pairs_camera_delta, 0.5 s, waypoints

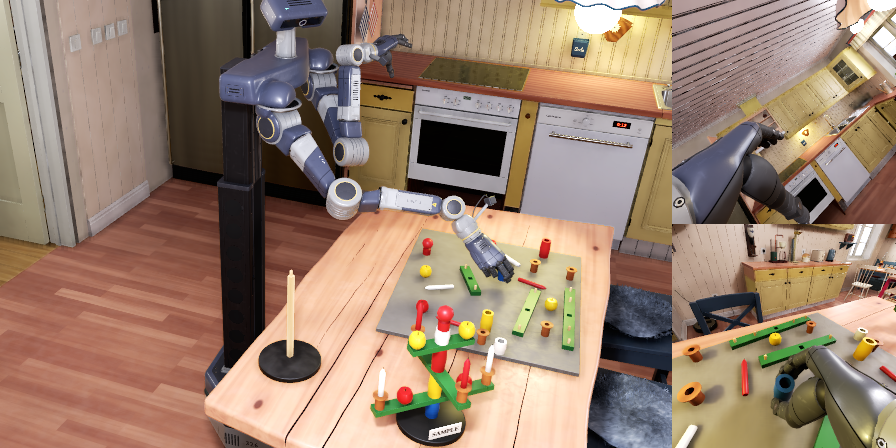R 471 137 1954, 47 67 57, 37 44 -82, 22, tips 16 28 124, 24 64 125, 6 67 125, -10 41 57, -21 40 52. L 215 -552 2339, 51 34 79, -49 87 -6, 96, tips 15 12 123, 21 -106 124, 4 -106 125, -13 -107 122, -28 -104 102. Base. Camera 1063, 4 -89 -46

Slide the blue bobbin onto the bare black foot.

R: position x=-72 y=-86 z=-24 rotation rx=+0.3 ry=-15.5 rz=-7.5 grip=-15 thumb thumb_x=+0 thumb_y=+17 thumb_z=-5 index index_x=-1 index_y=-8 index_z=-2 middle middle_x=+0 middle_y=-10 middle_z=-3 ring ring_x=-1 ring_y=+2 ring_z=-2 little little_x=+0 little_y=+1 little_z=-1 | L: position x=-1 y=+0 z=-1 | base forward=+0 left=+0 turn_left=+0.0
